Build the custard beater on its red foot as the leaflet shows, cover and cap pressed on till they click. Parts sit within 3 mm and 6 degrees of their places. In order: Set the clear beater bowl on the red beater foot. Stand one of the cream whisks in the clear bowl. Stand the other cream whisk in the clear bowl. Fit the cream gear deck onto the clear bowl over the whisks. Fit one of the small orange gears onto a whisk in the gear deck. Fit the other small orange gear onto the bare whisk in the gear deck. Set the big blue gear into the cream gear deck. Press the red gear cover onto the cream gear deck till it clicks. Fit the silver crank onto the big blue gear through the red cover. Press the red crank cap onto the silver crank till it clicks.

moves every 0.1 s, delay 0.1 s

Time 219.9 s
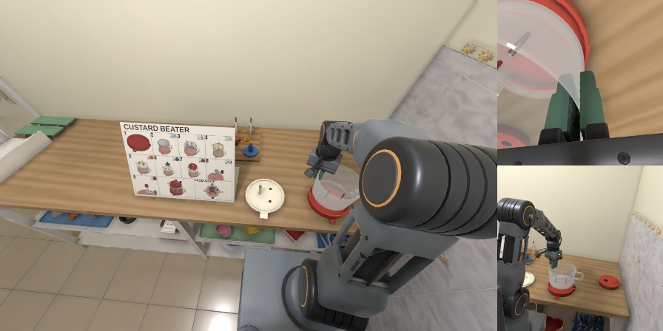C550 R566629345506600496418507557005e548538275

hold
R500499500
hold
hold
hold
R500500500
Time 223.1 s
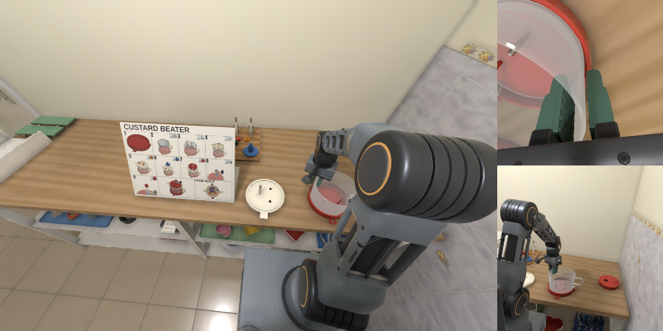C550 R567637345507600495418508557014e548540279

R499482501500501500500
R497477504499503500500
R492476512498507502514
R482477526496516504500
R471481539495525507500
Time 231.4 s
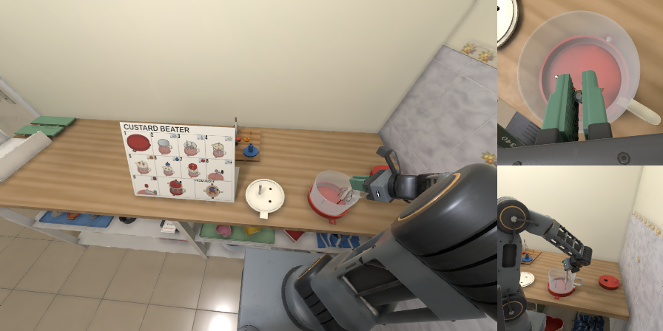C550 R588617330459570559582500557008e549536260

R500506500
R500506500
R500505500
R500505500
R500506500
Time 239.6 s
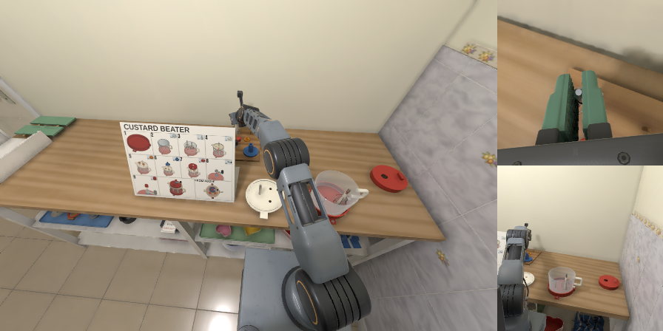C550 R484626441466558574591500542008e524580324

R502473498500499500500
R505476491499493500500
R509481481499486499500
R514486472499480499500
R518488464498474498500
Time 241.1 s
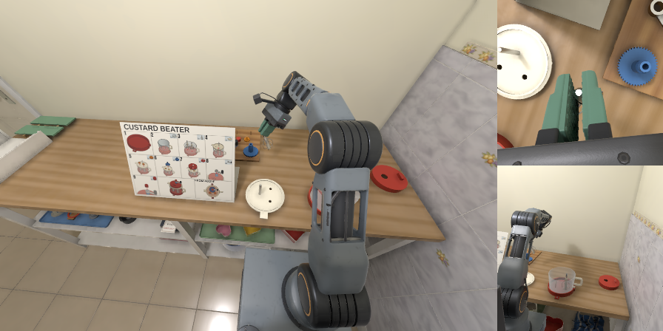C550 R516604377452585476452498588008e542553305

R541493451499448498500
R541493455496448499500
R542494459492448500500
R542494461488449499500
R543494466486449497500
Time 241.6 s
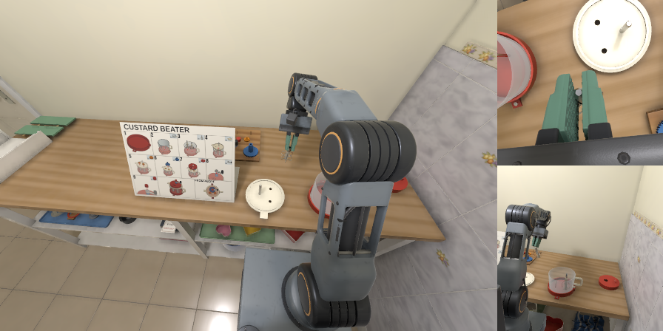C550 R538601352493585448401500513008e543546294

R543494470485450495500
R543494474486450492500
R542495478488450490500
R540497481491449489500
R539500484493450490500
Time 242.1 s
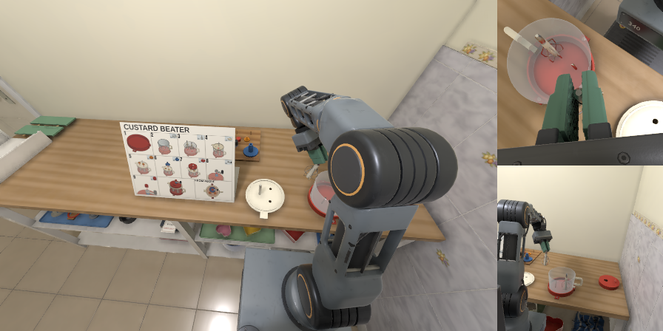C550 R560598336551569448428501430008e541540281

R533504487496455493500
R524510491499464496500
R513522495500479498500
R505533499500491499500
R501533501
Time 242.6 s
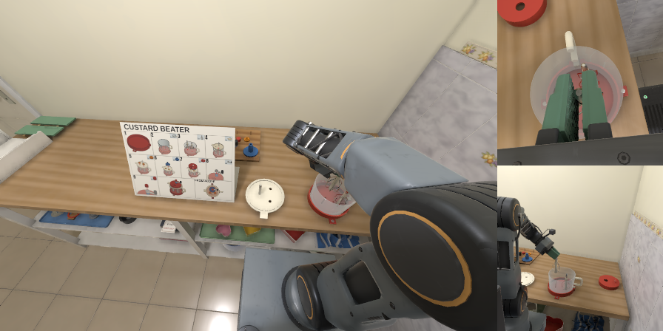C550 R575603330580559492489501401008e543536259

R500524500
R500512499
R500504500
hold
hold
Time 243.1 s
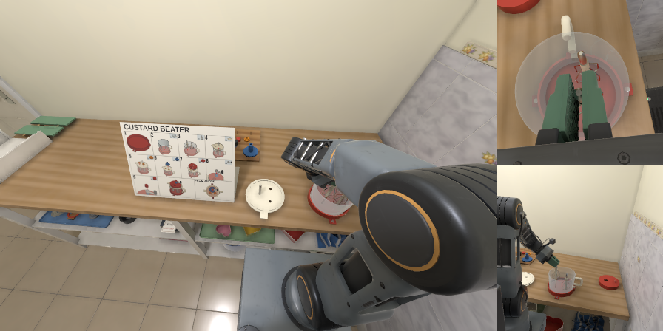C550 R575613330581558494492501400008e543536264

hold
R500501500500501500500
R500502500
R500504500500501500500
R500505499
R500506500
R500506500
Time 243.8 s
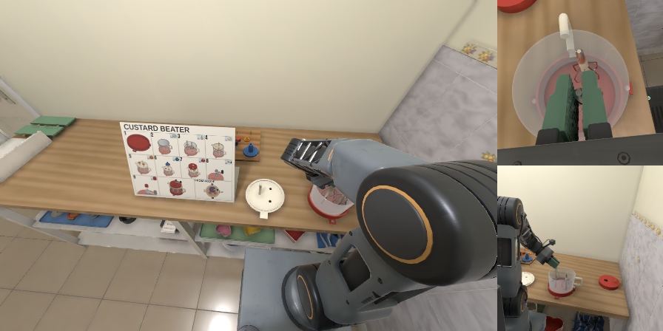C550 R575615329581558492490500400008e542536265

R500506500
R500506500
R500505500
R500505500
R500506500
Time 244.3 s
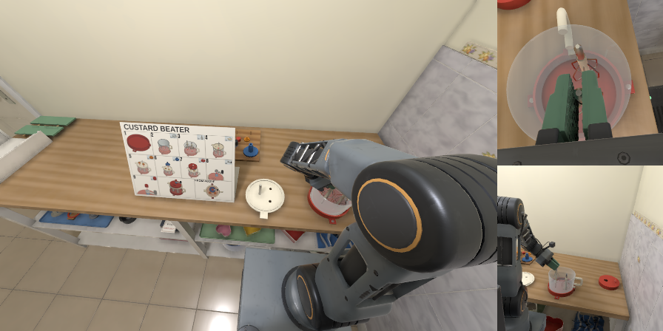C550 R575618330581558493490501400008e542537268

R500506500
R500506500
R500506500
R500506500
R500506500
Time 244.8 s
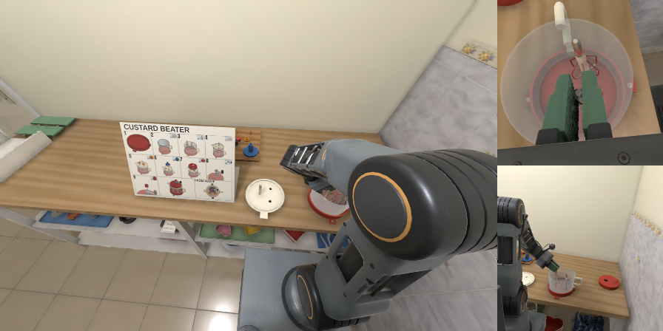C550 R575621330581558493490501400008e542537270

R500506500
R500506500
R500505500
R500505500
R500506500
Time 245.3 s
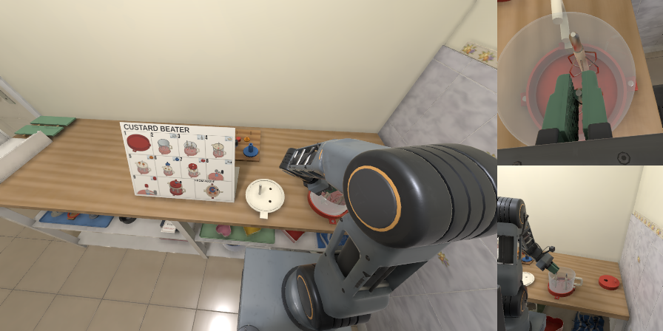C550 R575624330581558492490501400008e542538272

R500506500
R500505500
R500504500
R500503500
hold
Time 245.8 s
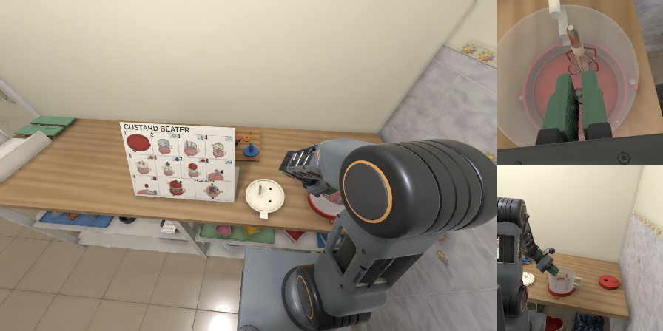C550 R575627330581558492490501400008e541538274

hold
R501502500500500500511
hold
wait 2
R500500500
hold
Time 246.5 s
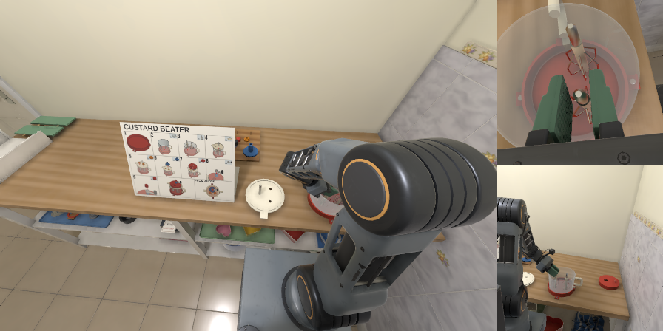C550 R575628330581558492490500400019e541538275

R500495500
R500487500
R498481500500500501500
R495478501500501502500
R485479503501503506509
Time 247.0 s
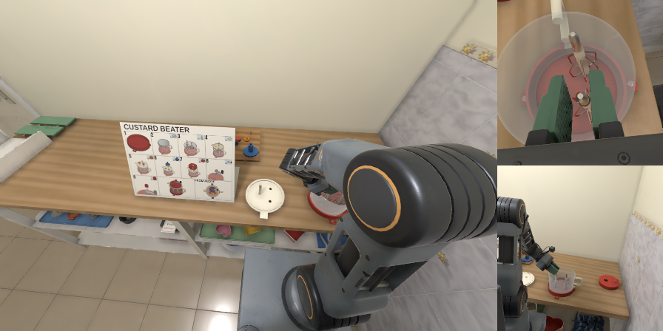C550 R575623330581559492490501400019e542537271

R469485505502505513500
R453493507503508520500
R440501510504510526500
R433507511506511529500
R430512512507512530500
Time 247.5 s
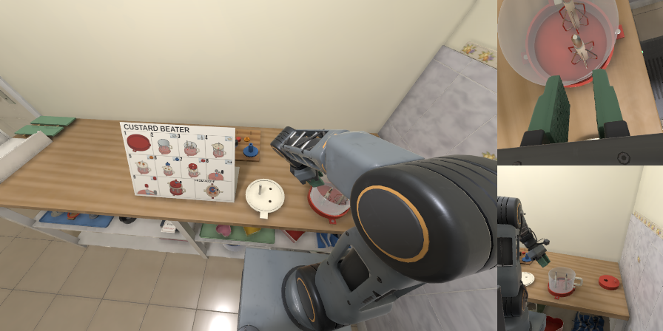C550 R556617333561579488479501402028e541537267

R431516512508512529500
R432519513509512528500
R438522512510511525500
R450524510509509521500
R467524506506506515500
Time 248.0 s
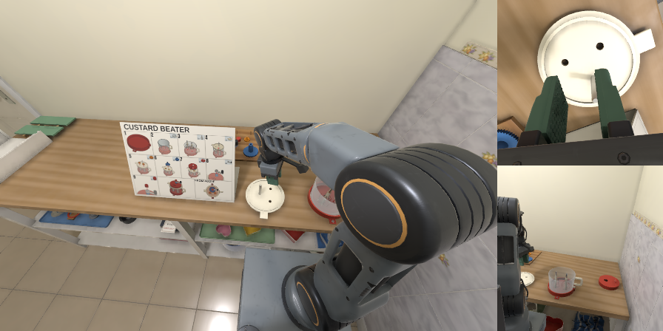C550 R521625339514599495460501408028e539537271

R484521503503503508500
R495515501
R499507500
hold
hold
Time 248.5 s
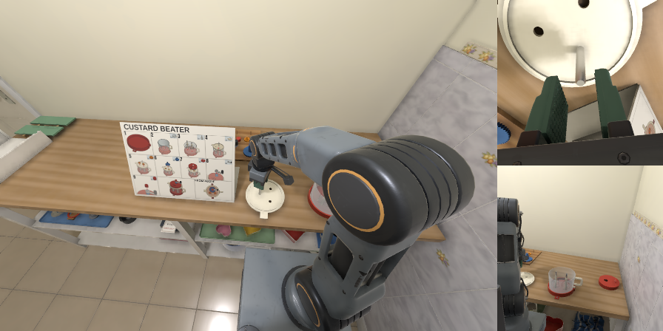C550 R512634341500600500455500411028e537538275

hold
R500504500
R500509500
R500517500
R500521500
R500519500
